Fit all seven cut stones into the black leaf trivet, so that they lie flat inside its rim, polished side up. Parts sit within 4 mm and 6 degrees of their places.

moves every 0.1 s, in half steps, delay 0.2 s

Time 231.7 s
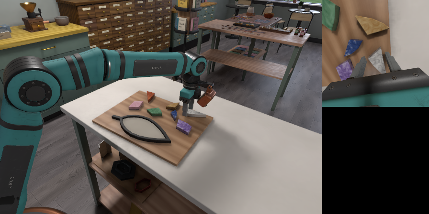C534 R532636442500600500551500586054

hold
hold
hold
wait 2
R497480499
R495462499
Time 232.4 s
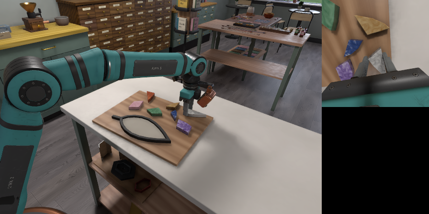C534 R532636442500600500551500586040

R484442489
R466436474
R437448449500502500500
R410468428500504500500
R390484410
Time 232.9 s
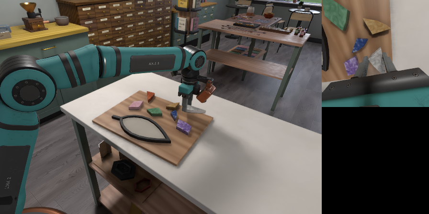C534 R527627438500600500551500586040

R379492401500504500500
R372498396498504501500
R372500396497506499500
R378506400
R388508408500504500500
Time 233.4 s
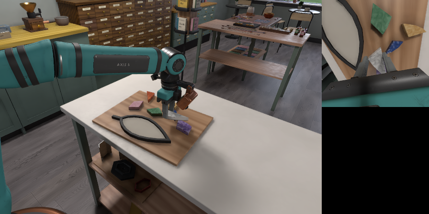C534 R503626418500600500554500584040

R413508430500504500500
R439506452
R466502475
R484500487
hold
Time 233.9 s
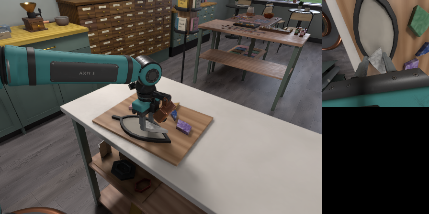C534 R486628405500600500556500583040

hold
hold
R497500499
R496504498
R496512498
R497518499
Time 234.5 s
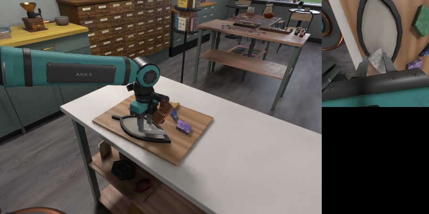C534 R486629404500600500556500583040

R499520498
R497518499
R497514499
R497508499
hold
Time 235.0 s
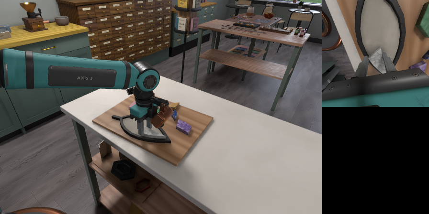C534 R485633404500600500556500583040

R499502498
hold
hold
hold
R497498499502500499510
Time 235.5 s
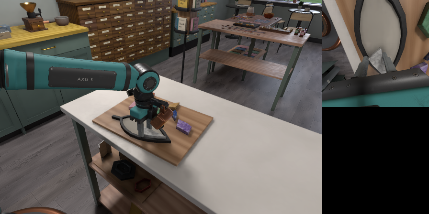C534 R485634404500600500556500583040

R497496499502500499506
R498484501500502500500
R504470507500504500500
R519464524500514500500
R535466544500526500500
R557476572500542500500
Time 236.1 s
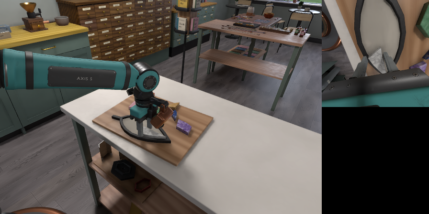C534 R486631404500600500557500582046

R576488593500556500495
R589496609500564500500
R593502614500568500500
R591506611500566500500
R582508602501562498500
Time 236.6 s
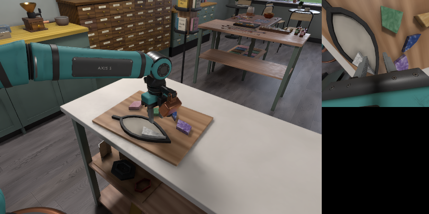C534 R500628421500600500582500558041

R563506579503548499500
R541504555503532499500
R522500530502518501500
hold
R503498505
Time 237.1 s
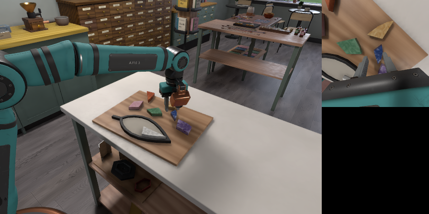C534 R515629439500600500597500525041

hold
hold
hold
R496510499498500498500
R496522499
R496528499
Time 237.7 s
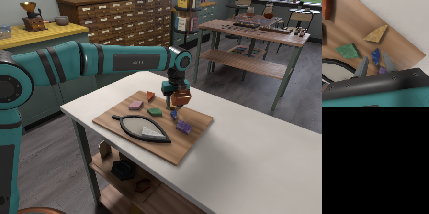C534 R516630440500600501597500522041

R498526500
R498520500
R498512500
R498506500
hold
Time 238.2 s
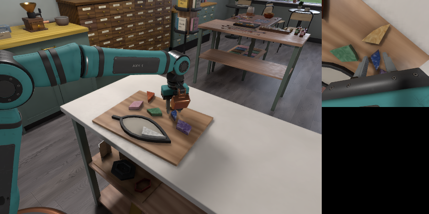C534 R515635440501600500597499522041

hold
R498498500500500500481
hold
hold
hold
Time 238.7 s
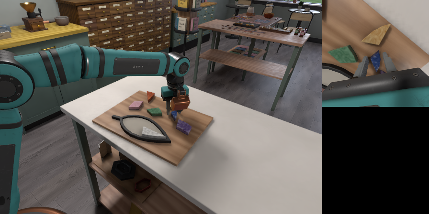C534 R515636440500600500597500522027

hold
R498496500500500500495
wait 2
R498480500
R494462499500498500500
R484444496500486500500
R467436492500470500500
R442450485500444500500
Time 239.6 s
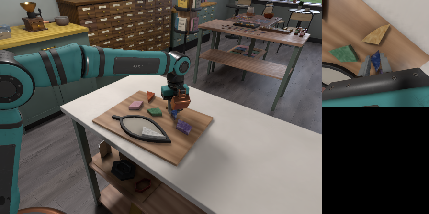C534 R515633440500600500597500523027

R419468478500420500500
R401488474500402500500
R392494473500392500500
R387496470500386500500
R386496468500384500500
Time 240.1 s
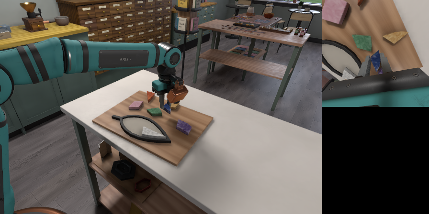C534 R501626436500600500575500566027

R386500469500384500500
R387502470500384500500
R393506471500390500500
R401510473500398500500
R423508479500422500500
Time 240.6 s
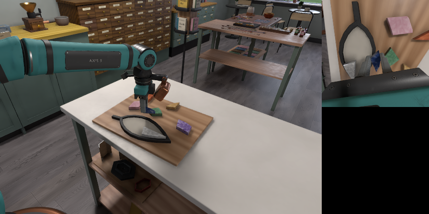C534 R478626430500600500501500600027

R446506486500446500500
R469502492499470502500
R484500496499484502500
hold
hold
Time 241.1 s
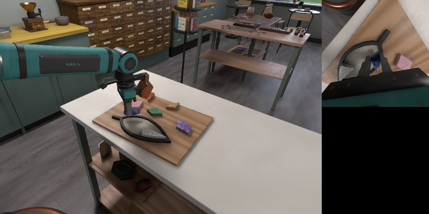C534 R465628427500600500456500590027

hold
R499502497501500498500
R500506496
R500514496
R499518497
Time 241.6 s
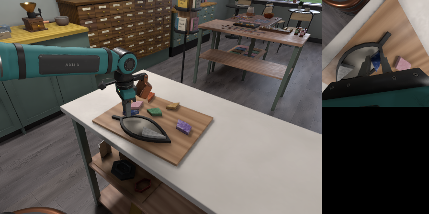C534 R465629427500600500455500589027

R498520499
R498520499
R498516499
R498510499
R498504499
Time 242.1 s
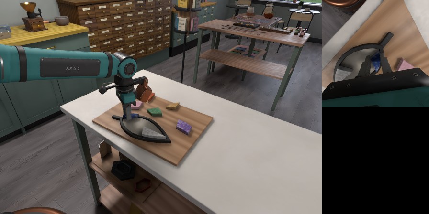C534 R465633427500600500455500589027

hold
hold
R498500499502500501510
R498496499502500501506
R501484498
R506470501
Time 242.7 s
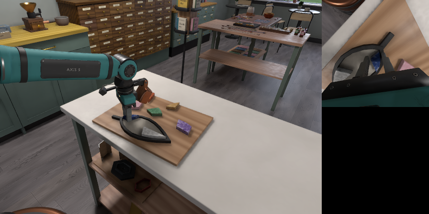C534 R465634427500600501455499589033

R524464510500498500500
R546466524500496500500
R577476539500492500500
R601486553500490500514
R617494561500488500500
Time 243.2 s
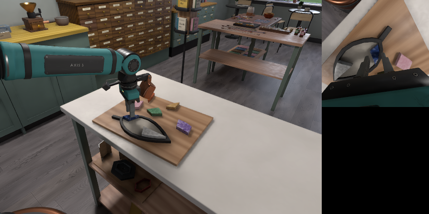C534 R472628430500600501453499588033

R624498565498488499500
R627500564498486499500
R627502565501486498500
R620506564501488498500
R610508558501490498500
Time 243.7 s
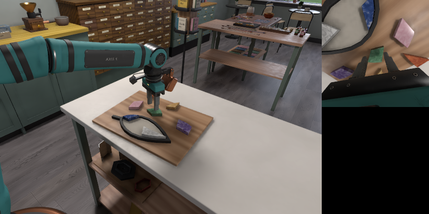C534 R497628443499600500445500583047

R584508543501492498500
R558506529501494498500
R531502515
R514498508
hold
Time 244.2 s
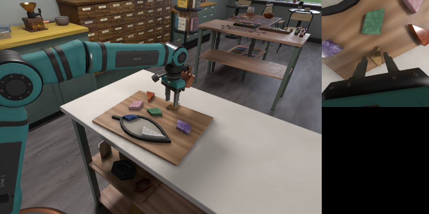C534 R514630452500600500440499580047

hold
hold
R497510500500498500500
R497522500
R496528502
R496524502
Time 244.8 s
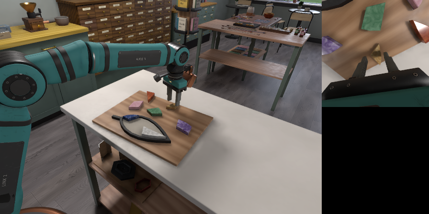C534 R515630452500600501440500580047

R496518499
R497512498
R498506499
hold
hold
